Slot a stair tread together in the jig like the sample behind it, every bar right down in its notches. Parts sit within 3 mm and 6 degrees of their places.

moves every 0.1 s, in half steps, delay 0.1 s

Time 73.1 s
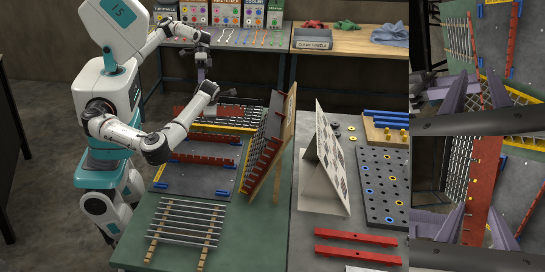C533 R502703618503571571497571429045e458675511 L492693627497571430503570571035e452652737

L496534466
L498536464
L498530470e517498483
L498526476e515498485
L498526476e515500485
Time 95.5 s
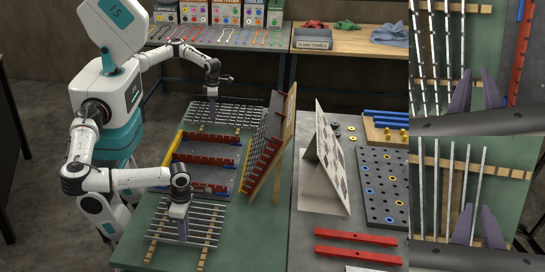C533 R476756495500600500478500402018e403680483 L505746680499600500495500400018e461680739

L522530531502526500500
L513526513502518500500
L504514504
hold
hold
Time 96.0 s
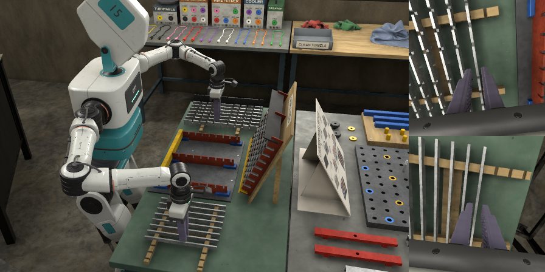C533 R477756495500600500478500402018e403680483 L510752686499600501478501402018e459682740

hold
L502522498500500498500
L500546498498500498500
L498550500e500506500
L500540502e502504498
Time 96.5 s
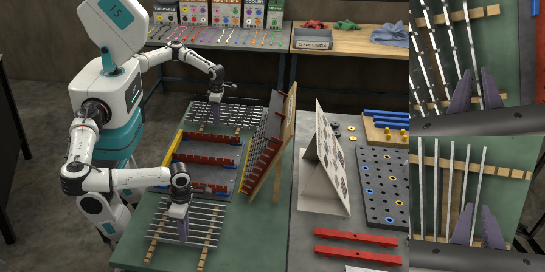C533 R477756495500600500478500402018e403681483 L510760686500600500478500402018e459683740

L502522500
hold
hold
L498498500500500500482
hold
L500500500
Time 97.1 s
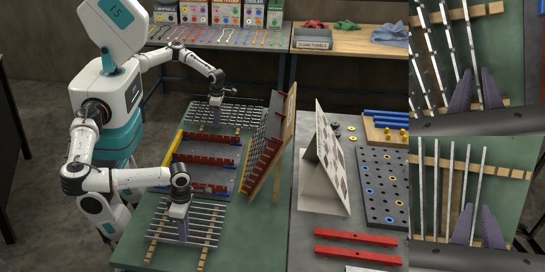C533 R477756495500600500478500402018e403680483 L510762686500600500478500402018e459684740

hold
hold
hold
L500494500
L500462500
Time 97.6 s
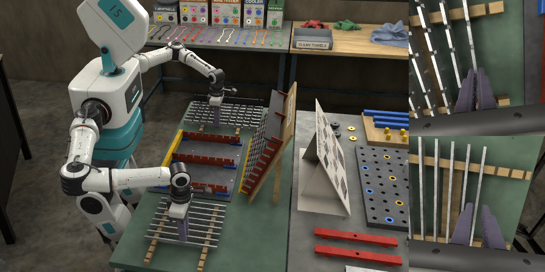C533 R477756495500600500478500402018e403681483 L510762686500600500478500402005e459684740

L500428496500496498500
L491422481500482498500
L478436465500470500500
L469460448500464500500
L464478436500462500500
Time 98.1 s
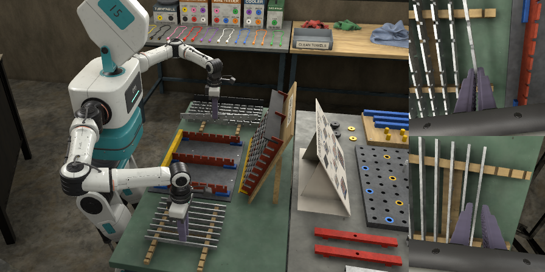C533 R477756495500600500478500402018e403680483 L506746678501600500499500400005e460680739

L460492434500462500500
L460496434498462500500e528496472
L460500432498464500500e530494470
L460498432498464500500
L460498432500462502500
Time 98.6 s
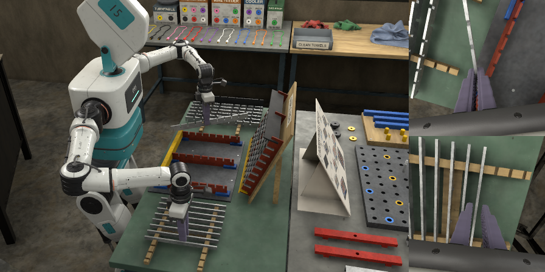C533 R477756495500600500478500402018e403680483 L496746662501600500531500405005e467679733

L460498434500462502500
L458498435500462500500
L458498435498462500500
L460498432498462500500
L460498432498462500500e532494438
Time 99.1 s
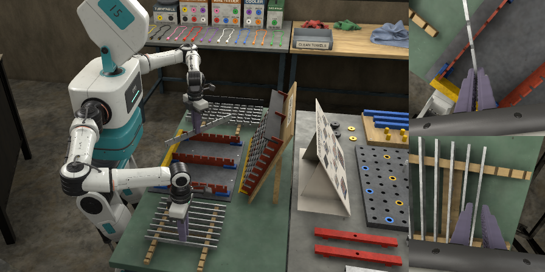C533 R477756495500600500478500402018e403680483 L483746641500600500567500425005e479680716

L460498434500462500500
L460498434500464500500
L460498432498464500500
L460498432498462500500
L460502434500462500500
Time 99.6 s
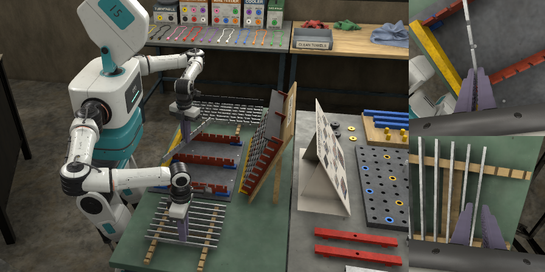C533 R477756495500600500478500402018e403681483 L473746625500600500587500451005e485679701

L462506436500464500500
L469514450498468500500
L478518467498476500500
L489512485500488502500
L498504494
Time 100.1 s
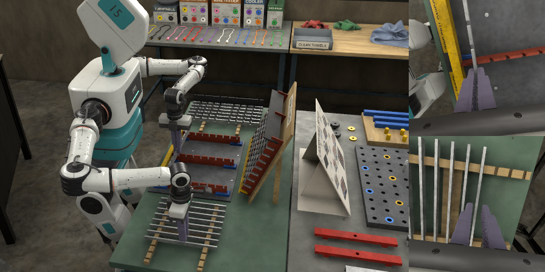C533 R477756495500600500478500402018e403681483 L465750611500600500598500478005e488682683

L500498500500500500500
hold
hold
L500500500
L500504500502500500500
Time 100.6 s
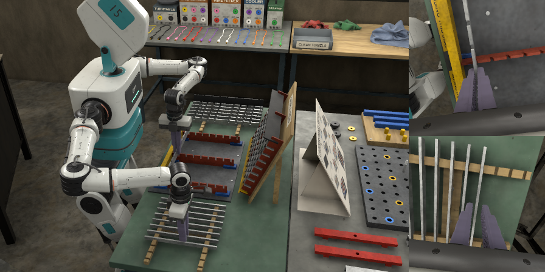C533 R477756495500600500478500402018e403681483 L465750611500600499598500478005e488682683

L500510502
L500514502
L500516500
L500516500
L500514500
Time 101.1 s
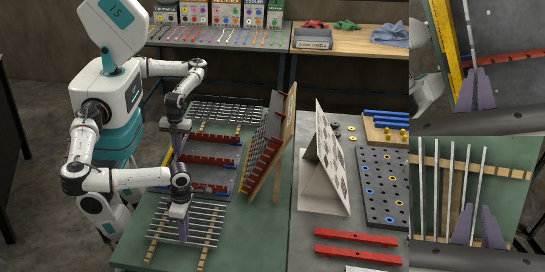C533 R477756495500600500478500402018e403681483 L465754611500600500598500478005e488684683

L500514500
L500518500
L500520500e500504500
L500512500
hold
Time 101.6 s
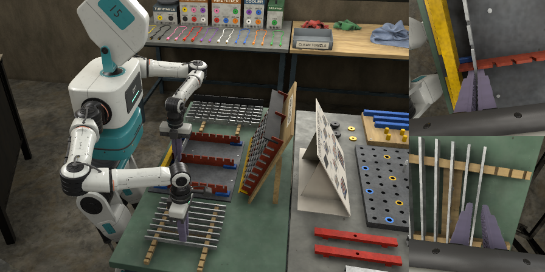C533 R477756495500600500478500402018e403681483 L465759611500600500598500479005e487687683

hold
L500504500500500500513
hold
hold
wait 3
L500480500
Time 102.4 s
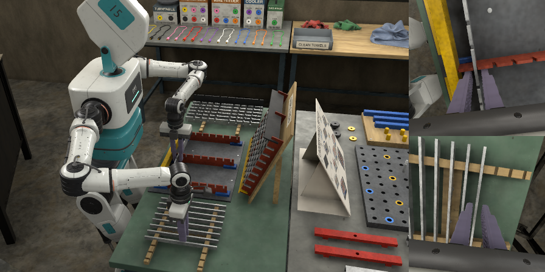C533 R477756495500600500478500402018e403681483 L465759611500600500598500479018e487687683

L500448500
L507436512500492500500
L518446533500478500500
L529466552500468500500
L536484564500464500500
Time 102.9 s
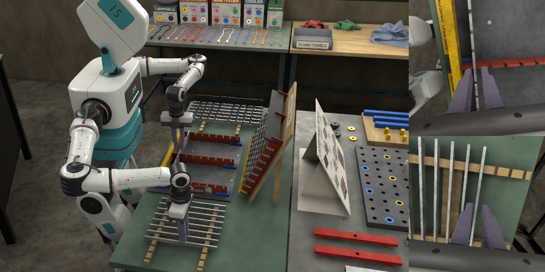C533 R477756495500600500478500402018e403681483 L469746618500600500600500493018e487680691

L538494568502464502500
L538498568502464502500
L538500568500466500500
L538500568500466500500e473492572
L538500568502464500500
